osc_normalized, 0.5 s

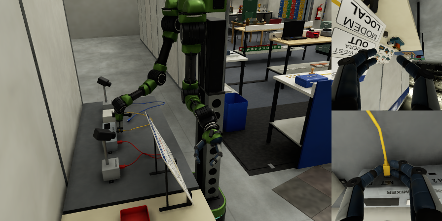R 522 -26 46, 8 -3 -100, -1 100 -3, 13, tips 0 -16 144, 12 14 146, -12 15 145. L 169 696 229, 51 64 -58, -79 62 0, 44, tips 0 31 145, 12 -30 146, -12 -30 147. Base. Camera 505 1548 899, -18 -89 -42, -98 21 -3

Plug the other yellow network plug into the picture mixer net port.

[-0.007, -0.001, 0.004, 0.023, -0.043, -0.009, 0.85, 0.000, 0.007, 0.002, 0.000, 0.000, 0.000, 0.000, -0.010, -0.005, -0.002, -0.002, 0.001, 0.000, 0.000, 0.000, 0.30, 0.000, 0.000, 0.000, 0.000, 0.000, 0.000, 0.000, 0.000, 0.000, 0.000, 0.000, 0.000]
